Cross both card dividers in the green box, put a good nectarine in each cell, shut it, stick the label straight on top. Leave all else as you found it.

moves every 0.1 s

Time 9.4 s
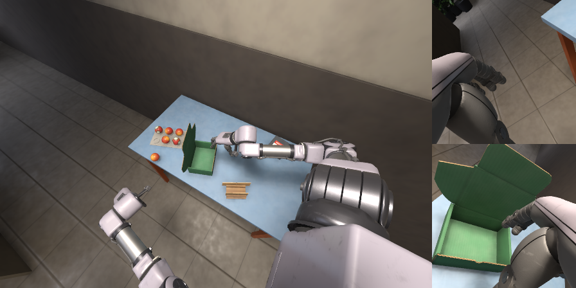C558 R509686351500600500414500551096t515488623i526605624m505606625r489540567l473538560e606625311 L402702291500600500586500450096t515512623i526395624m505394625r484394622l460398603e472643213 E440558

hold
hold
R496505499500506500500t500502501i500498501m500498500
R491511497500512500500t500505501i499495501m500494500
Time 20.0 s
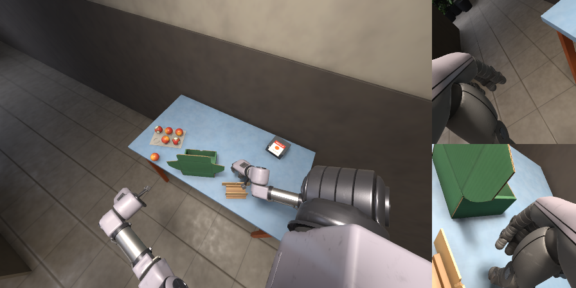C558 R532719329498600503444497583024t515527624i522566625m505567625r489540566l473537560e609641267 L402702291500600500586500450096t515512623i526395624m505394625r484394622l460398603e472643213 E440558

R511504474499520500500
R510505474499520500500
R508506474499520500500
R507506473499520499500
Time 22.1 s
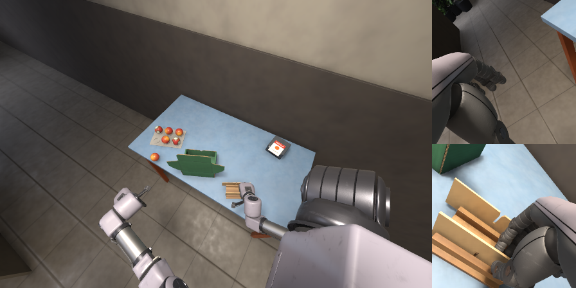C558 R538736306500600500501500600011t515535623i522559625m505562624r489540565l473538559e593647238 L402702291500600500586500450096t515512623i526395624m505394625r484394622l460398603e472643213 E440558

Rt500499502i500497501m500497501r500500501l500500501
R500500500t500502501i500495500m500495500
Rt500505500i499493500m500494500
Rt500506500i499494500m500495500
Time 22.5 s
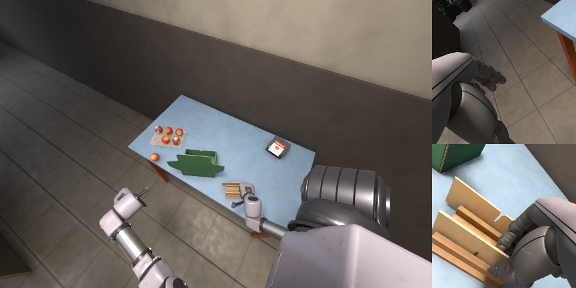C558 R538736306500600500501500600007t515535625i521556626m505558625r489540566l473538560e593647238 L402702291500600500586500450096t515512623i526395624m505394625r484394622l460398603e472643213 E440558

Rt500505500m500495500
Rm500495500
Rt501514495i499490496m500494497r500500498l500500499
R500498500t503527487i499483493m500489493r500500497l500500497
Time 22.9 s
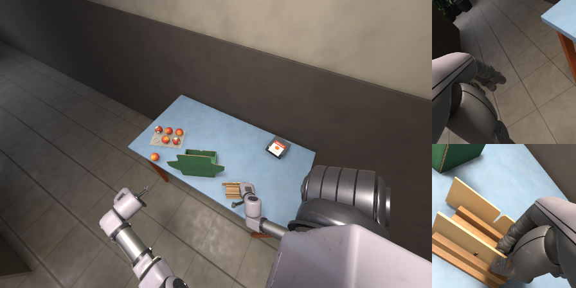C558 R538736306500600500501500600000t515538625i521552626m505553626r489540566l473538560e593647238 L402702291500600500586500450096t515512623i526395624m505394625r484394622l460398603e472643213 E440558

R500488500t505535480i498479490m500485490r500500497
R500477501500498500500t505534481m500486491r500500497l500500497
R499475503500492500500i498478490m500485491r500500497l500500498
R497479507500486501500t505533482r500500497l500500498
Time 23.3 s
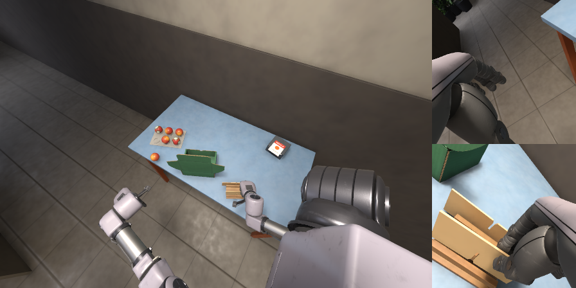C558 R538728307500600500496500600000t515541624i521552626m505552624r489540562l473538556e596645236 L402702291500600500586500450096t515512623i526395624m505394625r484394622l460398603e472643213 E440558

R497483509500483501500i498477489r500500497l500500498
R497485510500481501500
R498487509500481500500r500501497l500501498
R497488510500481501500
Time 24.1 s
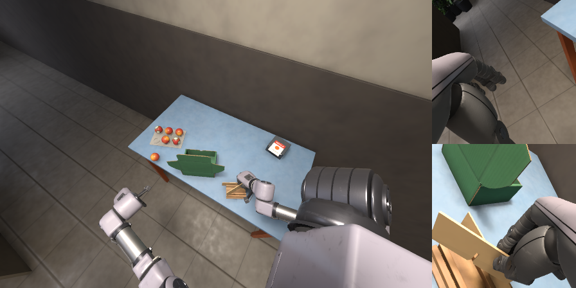C558 R535720315498600500446499584000t515540624i521552626m505552624r488542557l472539551e610639251 L402702291500600500586500450096t515512623i526395624m505394625r484394622l460398603e472643213 E440558

R498500509500482500500t506533482r500501499l500501499
R497499510500482500500
R497500509500482501500
R497500510500481501500
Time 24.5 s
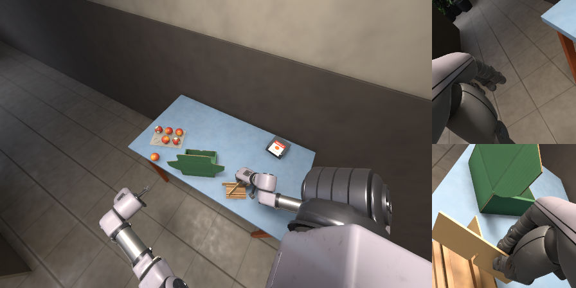C558 R534720318498600500426499567000t515540624i521552626m505552624r488543556l472540551e614637262 L402702291500600500586500450096t515512623i526395624m505394625r484394622l460398603e472643213 E440558

R497500510500481501500
R497499510500481501500
R497500509500481500500
R497500509500481500500
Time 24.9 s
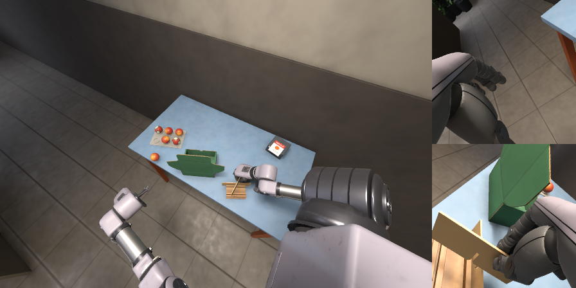C558 R533720322497600499411498545000t515540624i521552626m505552624r488543556l472540551e616634274 L402702291500600500586500450096t515512623i526395624m505394625r484394622l460398603e472643213 E440558

R497500509500481500500
R498500509500481501500
R498500509500481501500
R498499510500482501500
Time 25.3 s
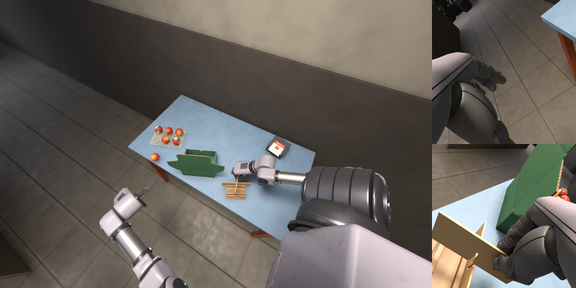C558 R532720326496600499402497519000t515540624i521552626m505552624r488543556l472540551e617630288 L402702291500600500586500450096t515512623i526395624m505394625r484394622l460398603e472643213 E440558

R497499508500484500500
R498500506499488500500
R499500503499493500500
hold
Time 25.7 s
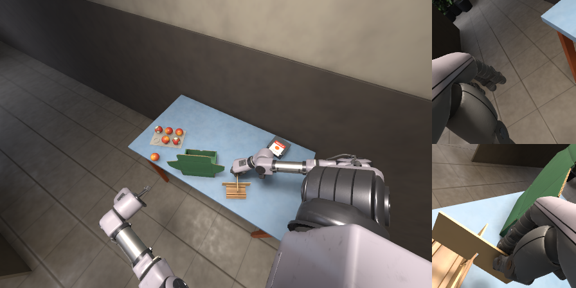C558 R531720329496600498400496501000t515540624i521552626m505552624r488543556l472540551e615627297 L402702291500600500586500450096t515512623i526395624m505394625r484394622l460398603e472643213 E440558

hold
hold
R500501500500500502500
R500503499499500503500
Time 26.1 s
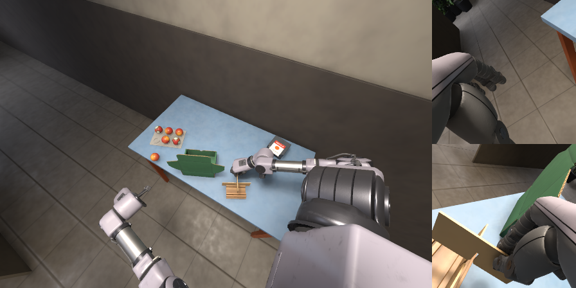C558 R531720329495600498400495501000t515540624i521552626m505552624r488543556l472540551e615627297 L402702291500600500586500450096t515512623i526395624m505394625r484394622l460398603e472643213 E440558

R501504499499499504500m500486492
R500503499499499504500
R500505500
R500507500499500501500
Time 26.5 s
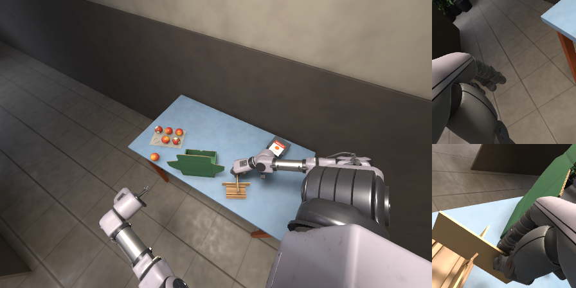C558 R531722328491600497400491500000t515540624i521552626m505552625r488543556l472540551e614627298 L402702291500600500586500450096t515512623i526395624m505394625r484394622l460398603e472643213 E440558

R500510500
R501511500
R500513499
R500515500
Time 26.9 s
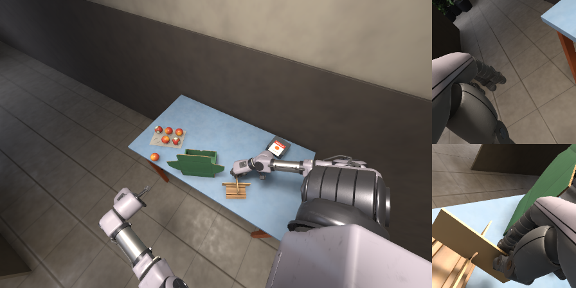C558 R531726328490599496400490500000t515540624i521552626m505552625r488543556l472540551e612630296 L402702291500600500586500450096t515512623i526395624m505394625r484394622l460398603e472643213 E440558

R500518499
R500517500
R500511499
R500503500
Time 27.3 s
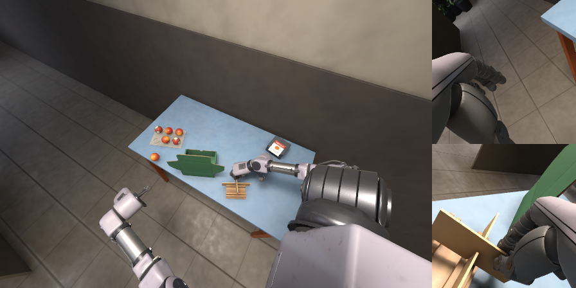C558 R531731328490599496400490500000t515540624i521551626m505552625r488543556l472540551e609635294 L402702291500600500586500450096t515512623i526395624m505394625r484394622l460398603e472643213 E440558

R501490500
R501480502
R503475515
R506478529501500500500
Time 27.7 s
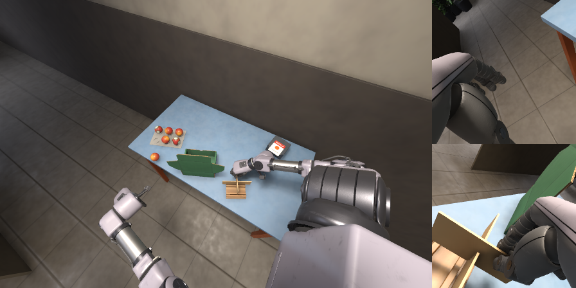C559 R532725330491599496400491500000t515540624i521552626m505552625r488543556l472540551e612629298 L402702291500600500586500450096t515512623i526395624m505394625r484394622l460398603e472643213 E440558

R509483543t507533483i498476489
R511486552501500501500
R505484555
R496479553501501500500
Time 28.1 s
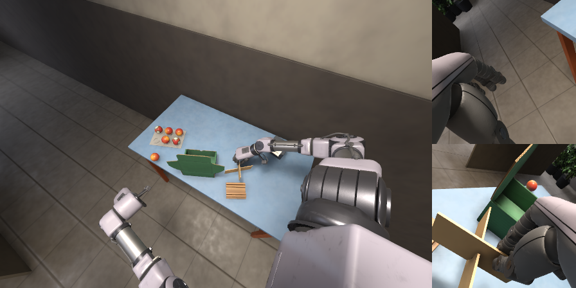C558 R535719350490599497401490500000t515540624i521551626m505552625r488543556l472540551e609618315 L402702291500600500586500450096t515512623i526395624m505394625r484394622l460398603e472643213 E440558

R482472543
R470468532501501499500
R459467521501502499500
R452470514
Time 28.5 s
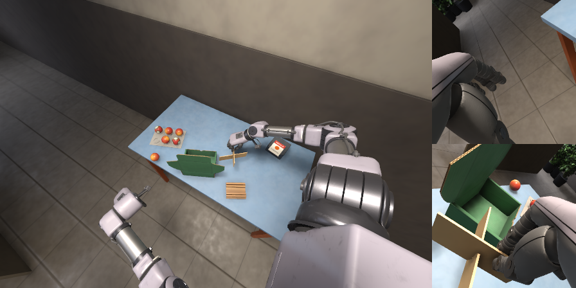C558 R524706364491600498400491502000t515540624i521551626m505552625r488543556l472540551e603616322 L402702291500600500586500450096t515512623i526395624m505394625r484394622l460398603e472643213 E440558

R447478508500502499500
R444488506500502499500
R443500503501503498500
R443510502501503498500
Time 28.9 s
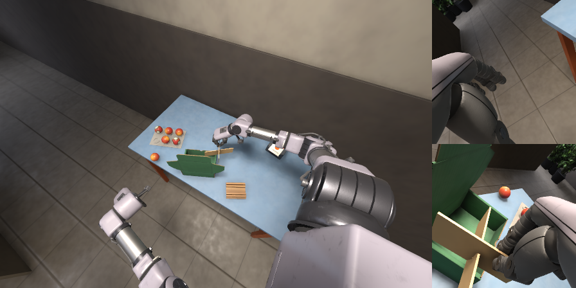C558 R502701367493600499400493504000t515539624i521551626m505552625r488543556l472540551e589633318 L402702291500600500586500450096t515512623i526395624m505394625r484394622l460398603e472643213 E440558

R443517500500503498500
R446520499500503498500
R454519498
R463516497501501499500
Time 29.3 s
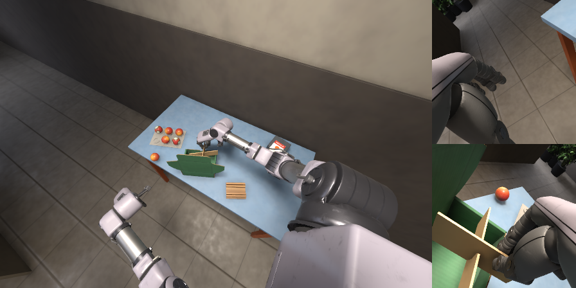C558 R480708367495600498400495508000t515540624i521551626m505552625r488543556l472540551e561647310 L402702291500600500586500450096t515512623i526395624m505394625r484394622l460398603e472643213 E440558

R481509499
R494503500
Rt507534482m500487493
hold
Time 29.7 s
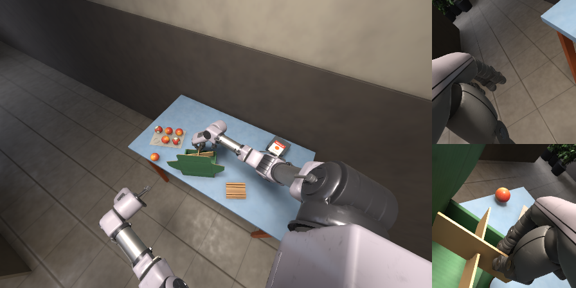C558 R475710367496600499400496509000t515539624i521551626m505552625r488543556l472540551e554648309 L402702291500600500586500450096t515512623i526395624m505394625r484394622l460398603e472643213 E440558

hold
hold
hold
R501500501
hold
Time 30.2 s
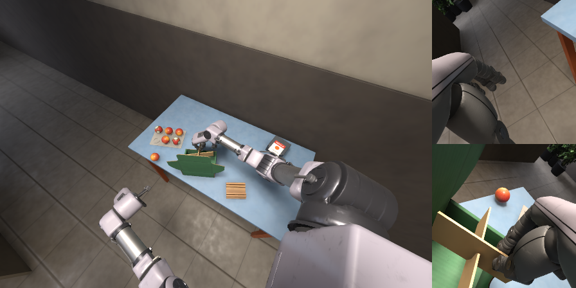C558 R475710367496600499400496509000t515539624i521551626m505551625r488543556l472540551e555648309 L402702291500600500586500450096t515512623i526395624m505394625r484394622l460398603e472643213 E440558

hold
hold
R498500494500500502500
R498501488499500504500
R498511487
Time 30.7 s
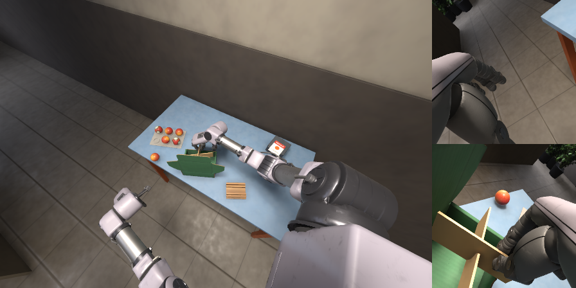C558 R474710365493600499401493509000t515539624i521551626m505551625r488543556l472540551e556649308 L402702291500600500586500450096t515512623i526395624m505394625r484394622l460398603e472643213 E440558

R499521492
R499528496
R500531498
R500532499
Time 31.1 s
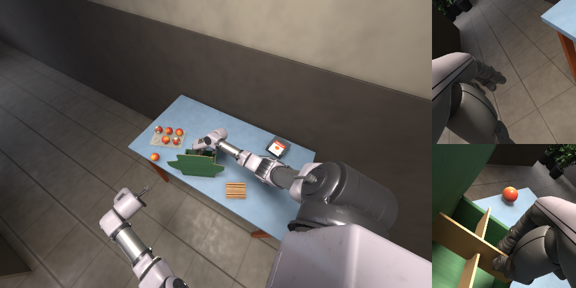C558 R474721362492600498401492509000t515539624i521551626m505551625r488543556l472540551e552650306 L402702291500600500586500450096t515512623i526395624m505394625r484394622l460398603e472643213 E440558

R500532499
R500526499501501501500
R501522499502501500500
R500517499503500500500
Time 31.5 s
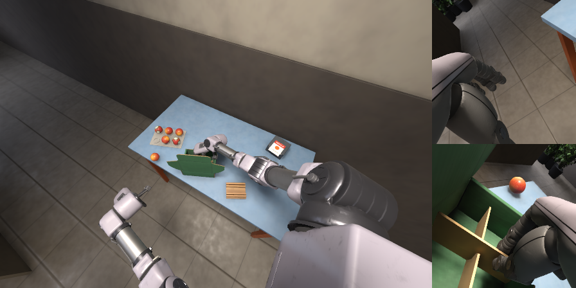C558 R474732362492600499401492509000t515539624i521551626m505551625r488543556l472540551e546649305 L402702291500600500586500450096t515512623i526395624m505394625r484394622l460398603e472643213 E440558

R499514500503500500500
R501515499503500499500
R501515498
R500509498
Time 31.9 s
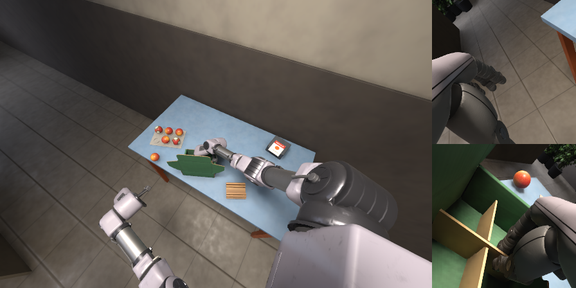C558 R474737362492600503401492509000t515539624i521551626m505551625r488543556l472540551e542649305 L402702291500600500586500450096t515512623i526395624m505394625r484394622l460398603e472643213 E440558

R501505499501500500500t505527487i499483492m500490494
Rt501510497i500494498m500497498
R502502499t499500500i500501500m500501500
R501491500498500500500t500499500
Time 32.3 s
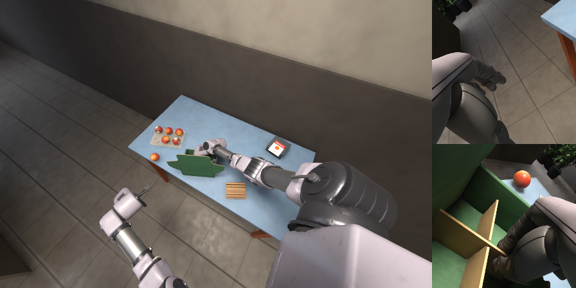C558 R474738362492600504401492509000t515538624i521552626m505553625r488543556l472540551e542649305 L402702291500600500586500450096t515512623i526395624m505394625r484394622l460398603e472643213 E440558

R501479501497500500500i500501500m500501500
R501466504497500500500t501500499i500504501m500501500
R501462506497500500500t501499499i501508501m500503500
R501464508t501495500i501512500m500507500r500499503l500499502
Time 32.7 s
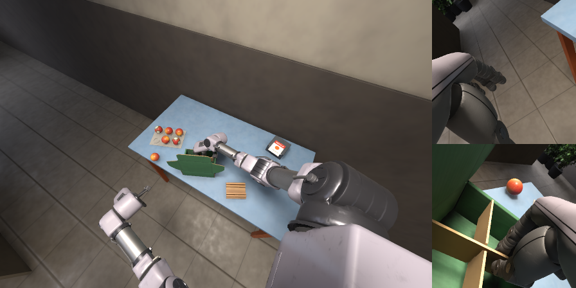C558 R474726363492600500401492509003t515536624i521552626m505554625r488543556l472540551e550650306 L402702291500600500586500450096t515512623i526395624m505394625r484394622l460398603e472643213 E440558

R500469509t500491500i502516499m500509500r500498506l500499504
R501482505499500500500t500493500i501510498m500508500r500497507l500499505
R500493502t500497500i500505499r500499506l500499505
Rt500501500r500500504l500499504
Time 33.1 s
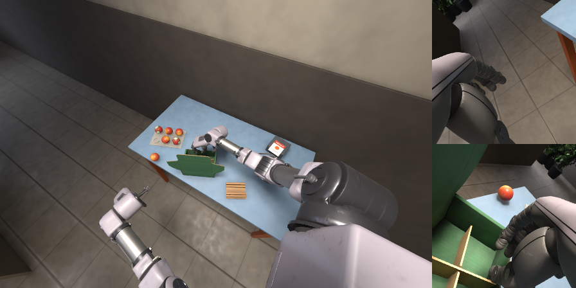C558 R475717366492600499401492509021t515528624i522565625m505563625r489540562l473539555e553649308 L402702291500600500586500450096t515512623i526395624m505394625r484394622l460398603e472643213 E440558

Ri500499500r500500503l500499503
Rl500499502
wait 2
R499500499
hold
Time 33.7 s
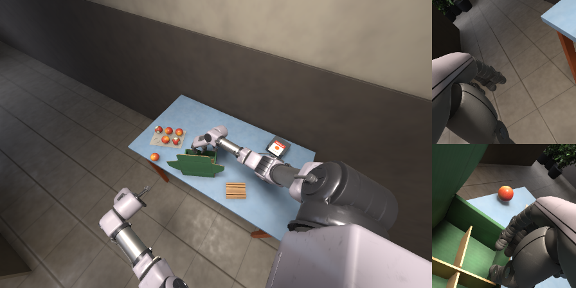C558 R474717366492600499401492509020t515529624i522564625m505564625r489540566l473537559e553649308 L402702291500600500586500450096t515512623i526395624m505394625r484394622l460398603e472643213 E440558

hold
hold
R501515500501496498500t500501500i500499500m500498500
R503529499501492497500i500499500m500499500
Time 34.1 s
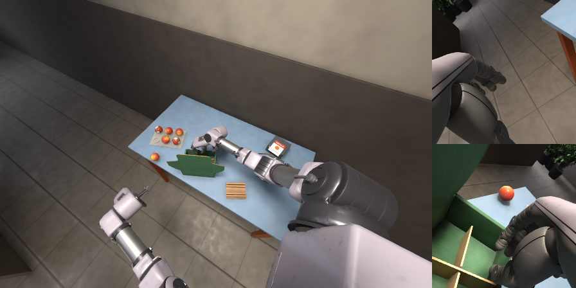C558 R474719366493600499401493507020t515530624i522564625m505564625r489540566l473537559e551648308 L402702291500600500586500450096t515512623i526395624m505394625r484394622l460398603e472643213 E440558

R503536498501491496500t500506499i500498500m500497499r500500499l500500499
R503535499501493497500t499501500m500499500r500500501l500500501
R501530499501496498500t500504499m500498499r500501500l500501500
R500523500t500498500m500500501r500500501l500500501
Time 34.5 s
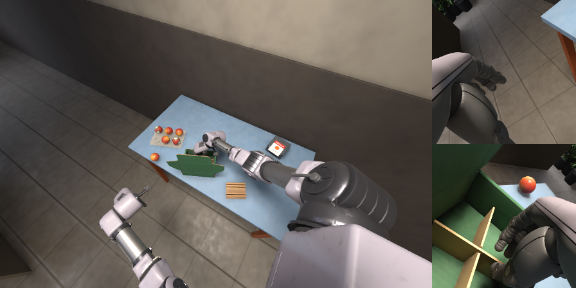C558 R475734365497600500400497497014t515533624i522562625m505562625r489540566l473537559e539645310 L402702291500600500586500450096t515512623i526395624m505394625r484394622l460398603e472643213 E440558

R500513500
R500505500500500500500t500498501
hold
Ri500499500m500498499
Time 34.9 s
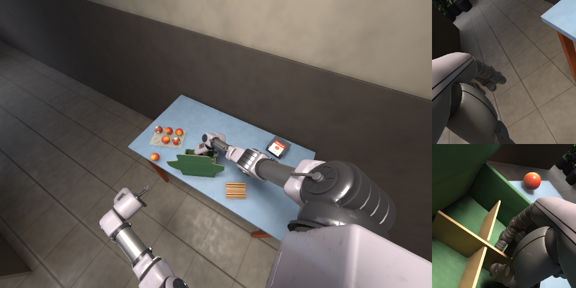C558 R475737365497600500400497497016t515531624i522562625m505562626r489540567l473537560e535643312 L402702291500600500586500450096t515512623i526395624m505394625r484394622l460398603e472643213 E440558

Rt500503500i500496500m500494499
Rt500505500m500495500
Rt500505500i500496500m500496500
Rt500505500i500496500m500495500
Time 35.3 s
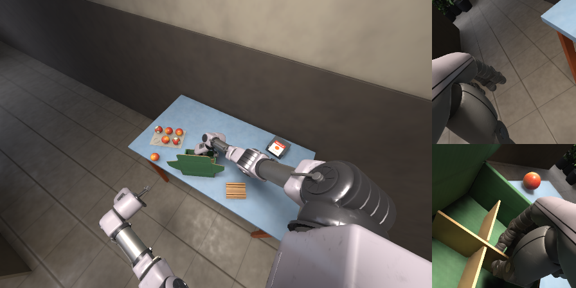C558 R475737365497600500400497497006t515536624i521558625m505556625r489540567l473537560e535643312 L402702291500600500586500450096t515512623i526395624m505394625r484394622l460398603e472643213 E440558

Rt500505500i500496500m500495500
Rt500505500i500495500m500495500
Rt500500499i500495500m500500499
Rt500503499i500499500m500498499
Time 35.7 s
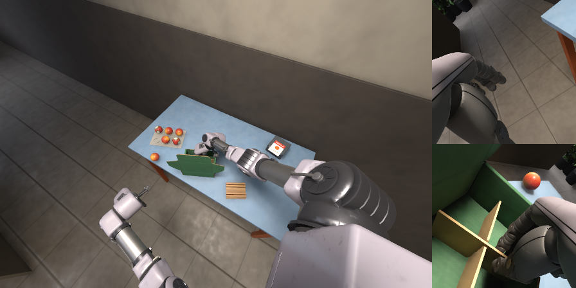C558 R475737365497600500400497497001t515537625i521553626m505554625r489540567l473537560e535643312 L402702291500600500586500450096t515512623i526395624m505394625r484394622l460398603e472643213 E440558

Rt501509497i500498499m500496498r500500498l500500499
Rt501515495i500496497m500493497r500500497l500500497
Rt502515495i500494497m500493497r500500497
R500499500t501514495r500500497l500500497
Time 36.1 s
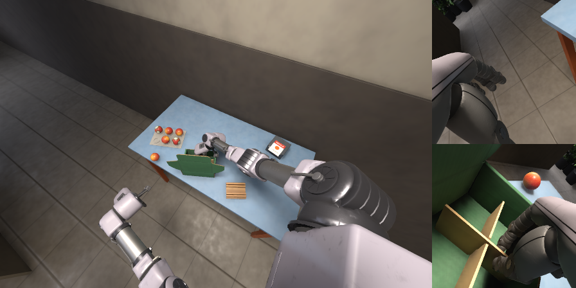C558 R475737365497600500400497497000t515540624i521554625m505552625r489540563l473537557e535643312 L402702291500600500586500450096t515512623i526395624m505394625r484394622l460398603e472643213 E440558

R500497500500501500500r500500497l500500498
R500495500500502500500r500500497l500500498
R500496499500504500500r500500497l500500498
R499498498500505500500
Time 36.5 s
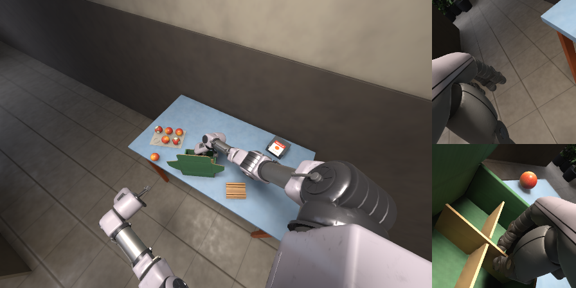C558 R476735365497600500400497501000t515540624i521554625m505552625r489540560l473537554e538645310 L402702291500600500586500450096t515512623i526395624m505394625r484394622l460398603e472643213 E440558

R499500498500506500500r500501497l500501498
R499500498500506500500
R499500499500506500500
R499500498500506500500r500501499l500501498
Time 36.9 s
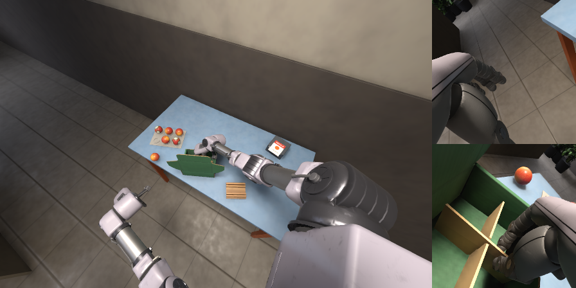C558 R475735364497600500400497509000t515540624i521554625m505552625r488541557l473538553e541647307 L402702291500600500586500450096t515512623i526395624m505394625r484394622l460398603e472643213 E440558

R499500499500506500500
R500501499500505500500
R500503499500504500500r500501499l500501499
R500506499t501510496i500495498m500495497
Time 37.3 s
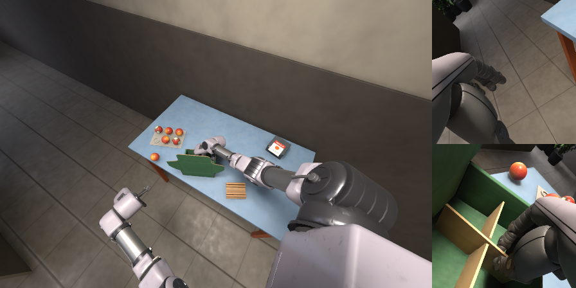C558 R475736363497600500401497516000t515540624i521554625m505552625r488542556l472540551e542649305 L402702291500600500586500450096t515512623i526395624m505394625r484394622l460398603e472643213 E440558

Rt500503499i500498499m500498499
Rt500499500i500501500m500501500r500499501l500499501
R500500500
Ri500501500m500501500
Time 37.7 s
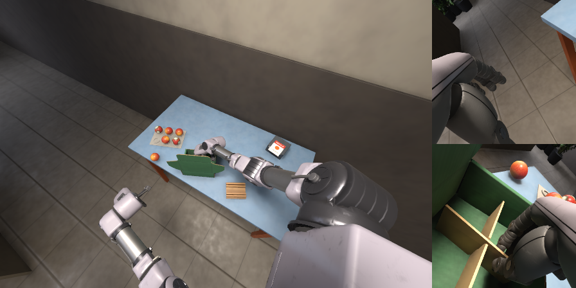C558 R475737363497600500401497516002t515538624i521556625m505554625r488541557l473539551e541649305 L402702291500600500586500450096t515512623i526395624m505394625r484394622l460398603e472643213 E440558

Rt500499500i500501500m500501500
Rt500497500i500503500m500503500
Rt500493500i501506500m500508500r500499502l500499502
Rt500492500i501508500m500510500r500499505l500499505
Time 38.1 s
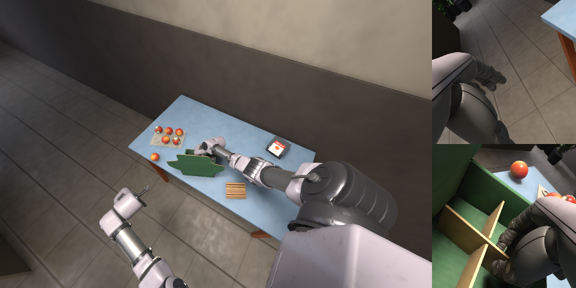C558 R475737363497600500401497516011t515534624i522560625m505559625r488541558l473538553e541649305 L402702291500600500586500450096t515512623i526395624m505394625r484394622l460398603e472643213 E440558

Ri500505500m500507500r500499506
Rr500499506l500500505
Ri500501500r500500504
R500498500
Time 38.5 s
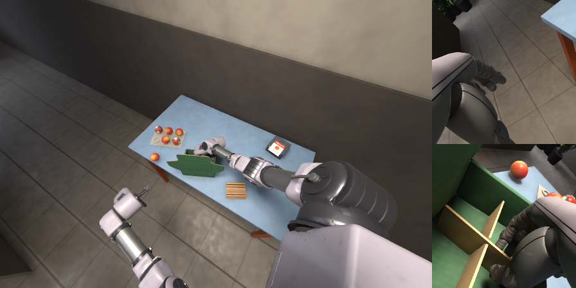C558 R475737363497600500401497516020t515530624i522564625m505564625r489540565l473538558e541649305 L402702291500600500586500450096t515512623i526395624m505394625r484394622l460398603e472643213 E440558

R500490500r500500501l500500501
R500480501r500500501
R500470503500498500500
R500465505500496500500
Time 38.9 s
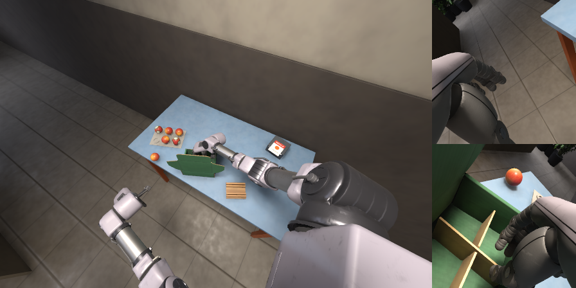C558 R475727364497600500401497514020t515529624i522565625m505564625r489540566l473538559e546650304 L402702291500600500586500450096t515512623i526395624m505394625r484394622l460398603e472643213 E440558

R499465506500495500500
R499471506500495500500
R499482504500496500500
hold
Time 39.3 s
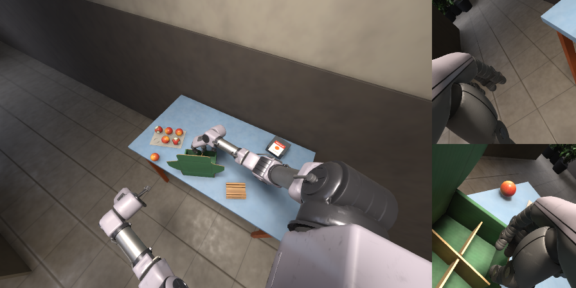C558 R475718366498600500400498508020t515529624i522565625m505564625r489540566l473538559e551649307 L402702291500600500586500450096t515512623i526395624m505394625r484394622l460398603e472643213 E440558

R500500499
hold
hold
Rt500495501i501506502m500497498
Rt500483502i502519503m500485486
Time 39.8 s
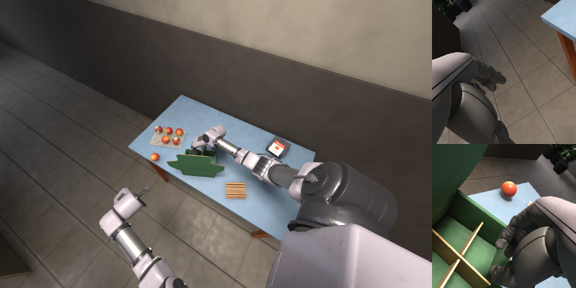C558 R475718366497600500400497508024t515527625i522568626m505562624r489540566l473538559e551649307 L402702291500600500586500450096t515512623i526395624m505394625r484394622l460398603e472643213 E440558

Rt500469501i503529502m500479468
Rt500467499i503532498m500486460
Rt500475496i502521496m500495466
Rt500487497
